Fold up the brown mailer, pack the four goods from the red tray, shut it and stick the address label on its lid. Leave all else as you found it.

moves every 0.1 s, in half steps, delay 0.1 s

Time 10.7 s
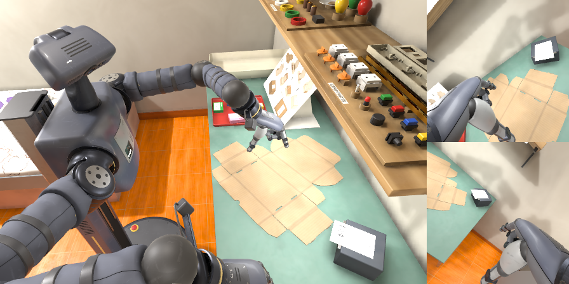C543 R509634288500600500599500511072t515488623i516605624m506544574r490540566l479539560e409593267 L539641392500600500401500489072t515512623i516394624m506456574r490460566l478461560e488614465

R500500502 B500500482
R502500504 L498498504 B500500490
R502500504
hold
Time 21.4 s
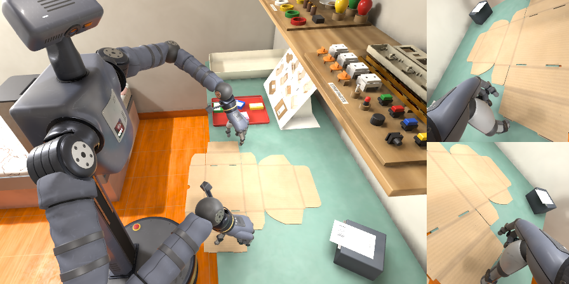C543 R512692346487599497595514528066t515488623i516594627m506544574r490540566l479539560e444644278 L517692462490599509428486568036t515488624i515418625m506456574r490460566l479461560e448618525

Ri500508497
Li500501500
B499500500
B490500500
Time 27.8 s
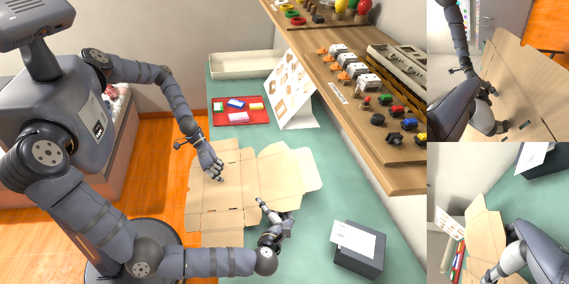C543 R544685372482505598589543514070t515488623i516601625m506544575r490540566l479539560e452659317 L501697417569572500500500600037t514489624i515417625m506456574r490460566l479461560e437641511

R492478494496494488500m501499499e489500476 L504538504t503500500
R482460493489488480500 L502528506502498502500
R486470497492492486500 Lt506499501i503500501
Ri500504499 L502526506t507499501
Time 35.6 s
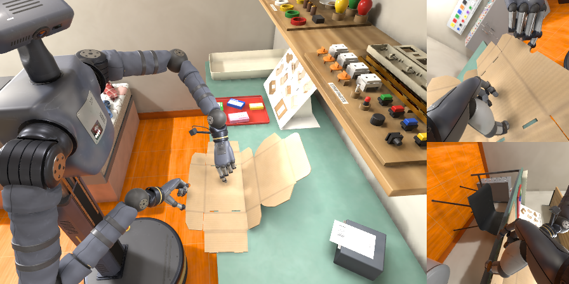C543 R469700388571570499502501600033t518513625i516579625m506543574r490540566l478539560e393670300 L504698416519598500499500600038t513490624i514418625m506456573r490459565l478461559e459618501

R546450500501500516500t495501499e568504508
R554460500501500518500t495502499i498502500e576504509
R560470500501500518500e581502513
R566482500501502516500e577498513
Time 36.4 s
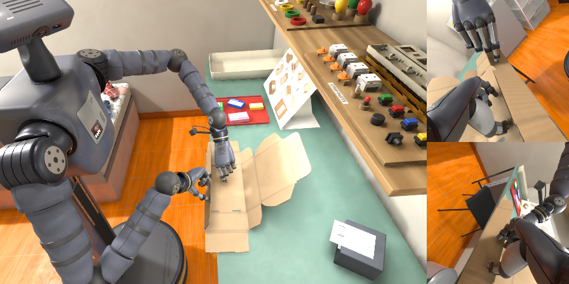C543 R488688388553585499501501600032t514515624i515580625m506543574r490540566l478539560e422670304 L504698417519598500499500600037t513489624i514417625m506456573r490459565l478461559e459618501

R460494499499502486500
R436504500499502480500t501499501
R436516496501500484500t502495501i500504500
R457514468502500500500t502487500i500514499
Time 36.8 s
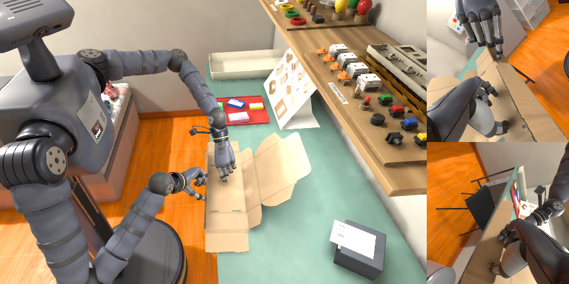C543 R482688388559581499501501600032t513515624i514581625m506543574r490540566l478539560e415670302 L504698417519598500499500600037t513489624i514417625m506456573r490459565l478461559e459618501

R478506437505500516500t502487500i501512500
R489500418507498526500i501508500e493436414
R491500414505498530500i501501500e499424412
R491500414505498530500e501412414
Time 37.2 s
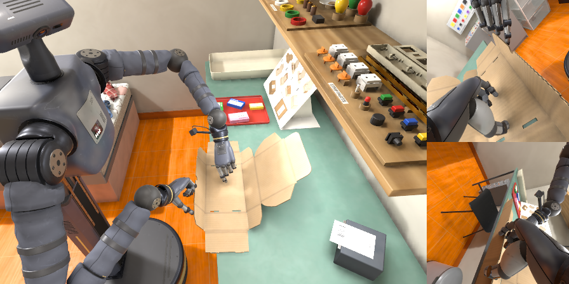C543 R474689376553585502501497600052t515502625i514593625m506543574r490540566l478539560e407662287 L504698417519598500499500600037t513489624i514417625m506456573r490459565l478461559e459618501

R493500414505498530500
R493500416507500530500
R493500422507500528500
R498500452503500518500
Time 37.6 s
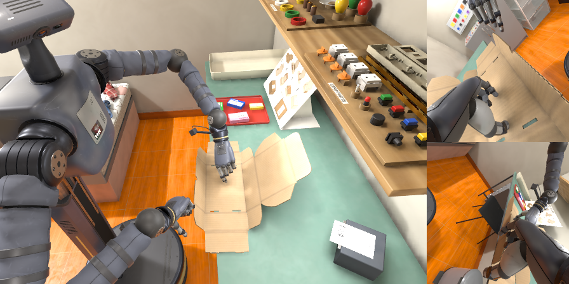C543 R471689357534594506501493600052t515500625i515593625m506543574r490540566l478539560e407641270 L504698417519598500499500600038t513490624i514418625m506456573r490459565l478461559e459618501

R503502484500500508500
R504502500
hold
hold
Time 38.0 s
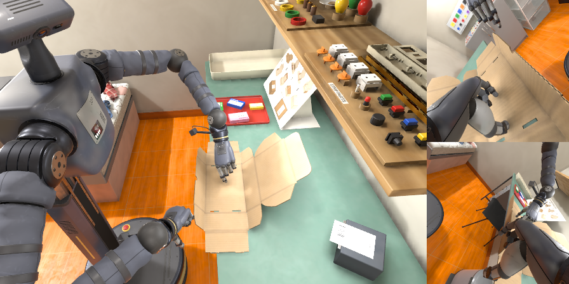C543 R470689351526596508501492600052t515500625i515593625m506543574r490540566l478539560e407633266 L504698417519598500499500600038t513490624i514418625m506456573r490459565l478461559e459618501

hold
R504502504
hold
R504502502
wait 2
R530512497500498500500
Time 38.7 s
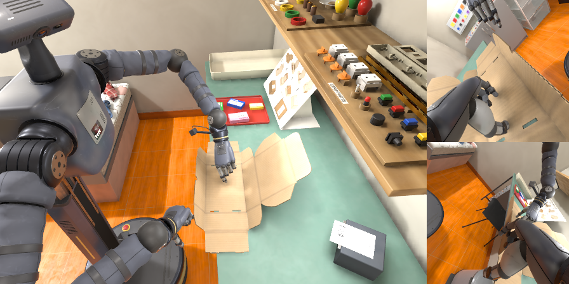C543 R469689351526596508501492600052t515500625i515593625m506543574r490540566l478539560e407633266 L504698417519598500499500600038t513490624i514418625m506456573r490459565l478461559e459618501

R556522496500496500500
R568516498500496504500
R568502502
R567490514494500508500
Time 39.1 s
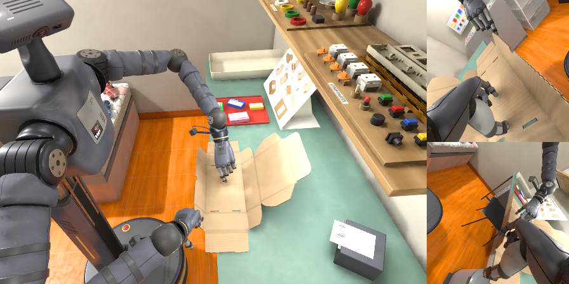C543 R478691351525596508499492600052t515500625i515593625m506543574r490540566l478539560e412640270 L504698416519598500499500600038t513490624i514418625m506456573r490459565l478461559e459618501

R565484526490500512500
R560484542487500518500
R550492554485500523500
R534500565487500522500i500502500
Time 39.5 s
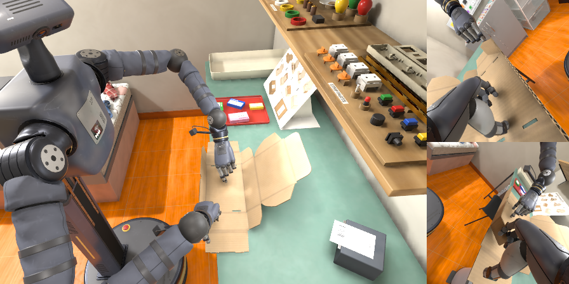C543 R491689356516599502499498600052t515500625i515592625m506543574r490540566l478539560e427648280 L504698416519598500499500600038t513490624i514418625m506456573r490459565l478461559e459618501

R518508567491502522500
R498516562493502520500i500502500
R484520555495502518500i499502500
R475522541497500514500
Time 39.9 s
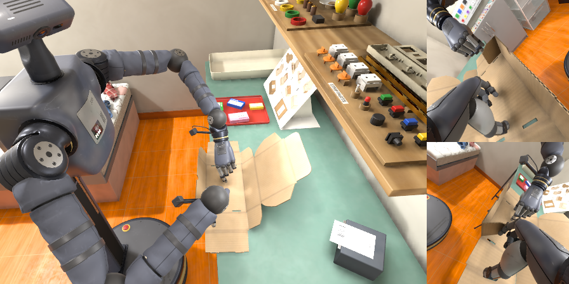C543 R493690369500600494499506600052t515500625i515593625m506543574r490540566l478539560e442653294 L504698417519598500499500600038t513490624i514418625m506456573r490459565l478461559e459618501

R477520529498500510500
R487514514
R500504500
R525488475502500494500i501500500
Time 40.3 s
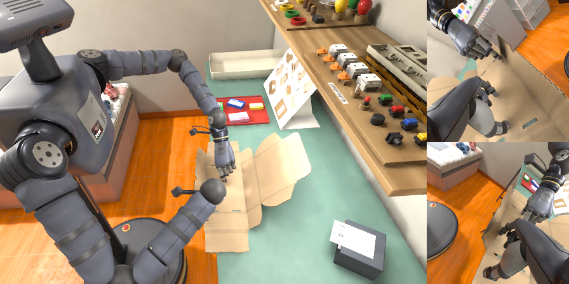C543 R488693375492599492499508600053t515500625i514594625m506543574r490540566l478539560e443656298 L504698417519598500499500600038t513490624i514418625m506456573r490459565l478461559e459618501

R544476450503498484500
R533478429507498478500i501499500
R515486417511500478500t499503500i500497500
R523492415516502491500t500504500i500496500
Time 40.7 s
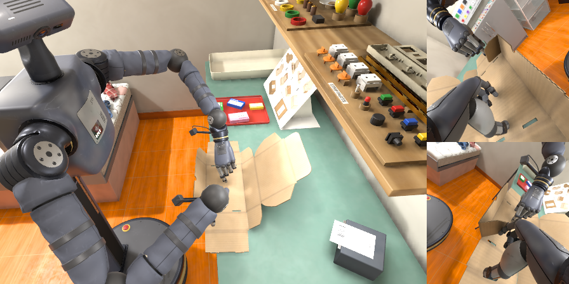C543 R494689366503600496499504600053t515500625i515593625m506543574r490540566l478539560e440652291 L504698417519598500499500600037t513489624i514417625m506456573r490459565l478461559e459618501

R545496420518504507500i500495500
R570500435514504513500t500503500i500496500
R586500451508504514500t500500499i500499500
R595500467502504510500t500509500i500491500m500500499r500500499l501500499
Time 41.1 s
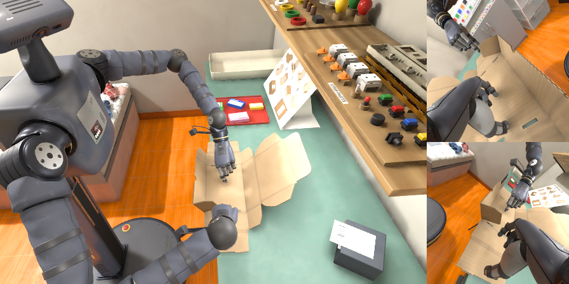C543 R502687349503600507502492600047t515504625i515588625m506543574r490540566l478539560e436648284 L504698416519598500499500600038t513490624i514418625m506456573r490459565l478461559e459618501

R597500476496502504500t500502500i500499500m500500501r500500499l501500500
R594508485494502500500t500508500i500492500m500500499
R588520491494502500500t500498500i500504500m500500501r500500501
R576536497i500503500
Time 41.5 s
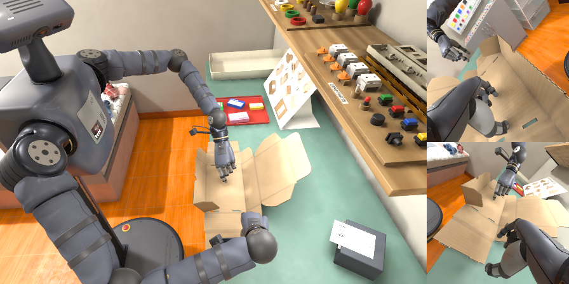C543 R522687343499600508504492600040t515509625i515584626m506543574r490540566l479539559e451646294 L504698417519598500499500600038t513490624i514418625m506456573r490459565l478461559e459618501

R562548508
R535542527
R510526542502500498500
R485506533512502492500
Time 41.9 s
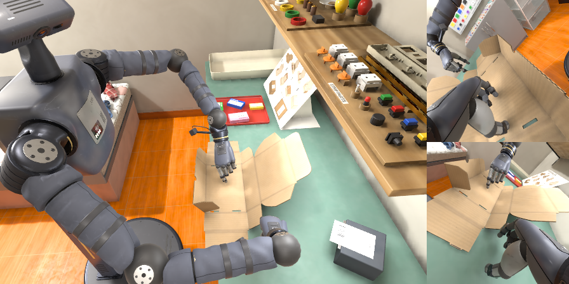C543 R534695346498600506504494600042t515507625i515587626m506543575r490540566l479539560e461644305 L504698416519598500499500600038t513490624i514418625m506456573r490459565l478461559e459618501

R471492517519502483500
R462482511513500478500
R459476519503500474500
R461474531491500472500i501502500
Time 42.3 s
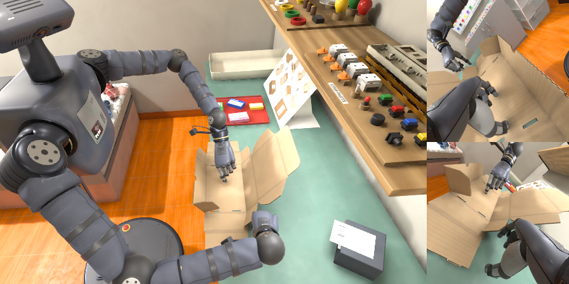C543 R529693351510598516504484599042t515507625i515586626m506543575r490540566l479539560e452650300 L504698416519598500499500600038t513490624i514418625m506456573r490459565l478461559e459618501

R463478541485500473500
R468484551481498475500
R474492557481496479500
R486500563483496485500i500502499
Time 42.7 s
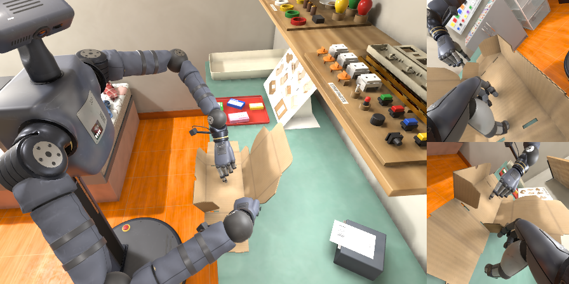C543 R520687359530595506501493600043t515507625i515586626m506543575r490540566l479539560e442652293 L504698416519598500499500600038t513490624i514418625m506456573r490459565l478461559e459618501

R498510564486498493500
R514518560490498498500
R524524551492498500500
R527528539i500502500
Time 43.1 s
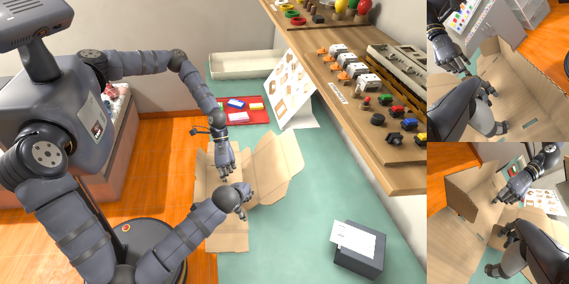C543 R519688371537593497499504600043t515507624i515586625m506543575r490540566l479539560e446655299 L504698417519598500499500600038t513490624i514418625m506456573r490459565l478461559e459618501

R527528527496498500500
R520518513
R508504500500500500500
R485484475504502500500i500501501
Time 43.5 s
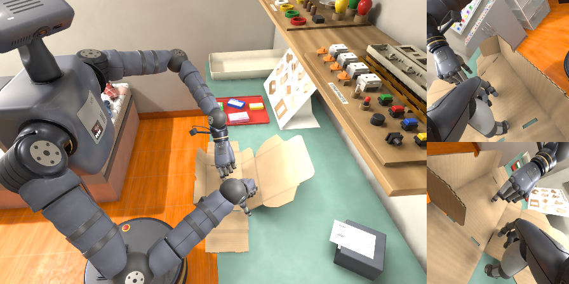C543 R523693377538592494497507600044t515507624i515588625m506543575r490540566l479539560e450656306 L504698417519598500499500600038t513490624i514418625m506456573r490459565l478461559e459618501

R472468449508502502500i500500501
R481472429512502504500
R497486418516504507500i500498500
R505494412516504507500
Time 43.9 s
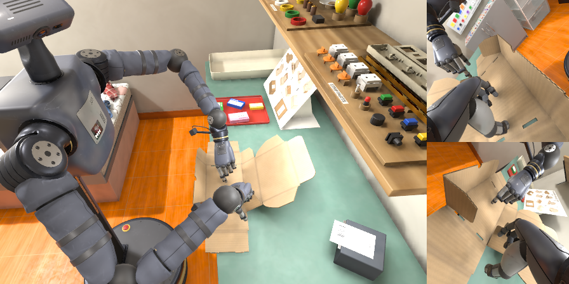C543 R519687368537593499499501600044t515507624i515588626m506543575r490540566l479539560e444654296 L504698417519598500499500600037t513489624i514417625m506456573r490459565l478461559e459618501

R501498412514502505500t500503500i500498500
R469508427512500502500t500504500i500496500
R436520446512498500500t500503500i500497500m500500499r500500499
R416528457510498500500t501514499i501485499m500500497r500500498l500500498
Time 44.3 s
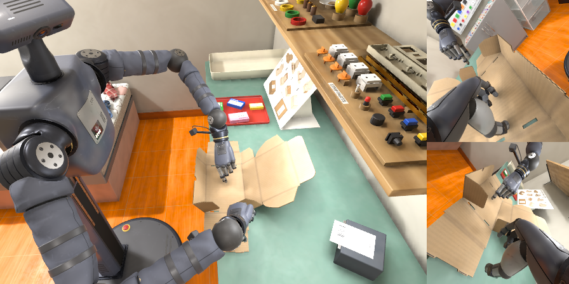C543 R516687350534594509501490599041t515509624i515586626m506543575r490540566l479539560e434650285 L504698416519598500499500600038t513490624i514418625m506456573r490459565l478461559e459618501

R411530461510500500500t500503500i500497500m500500499r500500499l499500500
R407530463512500500500t501515498i501486498m500500498r500500498l500500499
R407530463512500500500t499494500i499507500m500500502r500500501l500500501
R407532463510500500500i499506500
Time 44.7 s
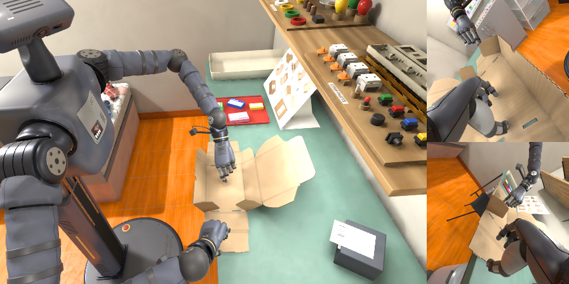C543 R495692341535592518500481598028t516517624i516577625m506543573r490540565l478539559e413644273 L504698417519598500499500600038t513490624i514418625m506456573r490459565l478461559e459618501

R413530465510498500500
R447520478506498502500
R484510493
hold
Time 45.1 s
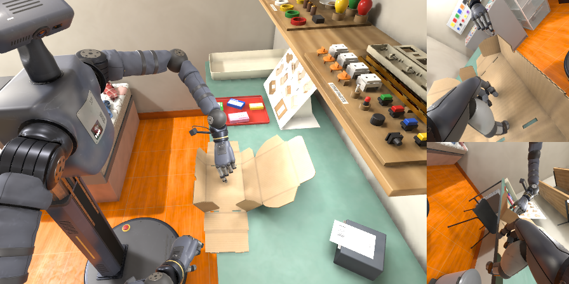C543 R478697334536590524499474597036t515512624i515582625m506543575r490540566l479539559e396637268 L504698417519598500499500600038t513490624i514418625m506456573r490459565l478461559e459618501

hold
hold
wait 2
R504504500
hold
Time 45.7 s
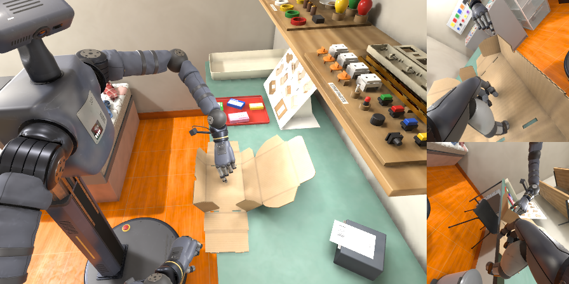C543 R478697334536590524499475597037t515511624i515582625m506543575r490540566l479539559e396637268 L504698417519598500499500600038t513490624i514418625m506456573r490459565l478461559e459618501

hold
R504502502
hold
R506516502500502494500
R510540504501506482500
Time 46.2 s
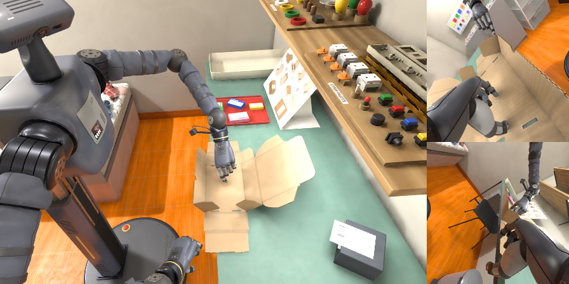C543 R478697334536590524499475597037t515511624i515582625m506543575r490540566l479539559e396637268 L504698417519598500499500600038t513490624i514418625m506456573r490459565l478461559e459618501

R516554503501506476500
R526554503499506478500
R538538501499504484500
R548516500
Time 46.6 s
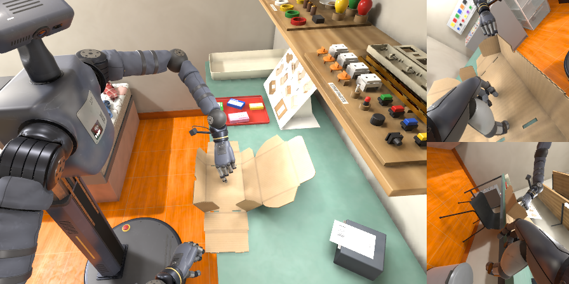C543 R482708334551583523499474597037t515511624i515582625m506543575r490540566l479539559e391647275 L504698417519598500499500600038t513490624i514418625m506456573r490459565l478461559e459618501

R544494500
R530480501
R516466501508500506500
R512452504520498511500
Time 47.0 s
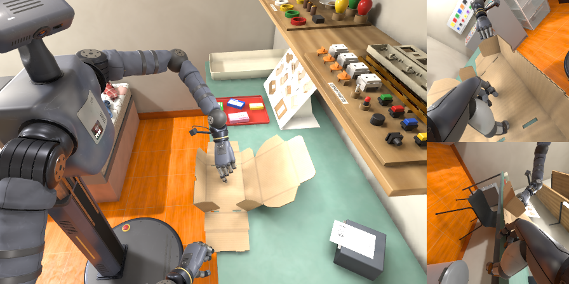C543 R488706335552582523498474596036t515511624i516582625m506543575r490540566l479539559e395650277 L505698417519598500499500600038t513490624i513418625m506456573r490459565l478461559e459618501

R512448506529496515500i499502500 L494532506
R512456512533496515500e516506503
R513462518534496513500i498502500m500500499
R511464522534494511500i498503499
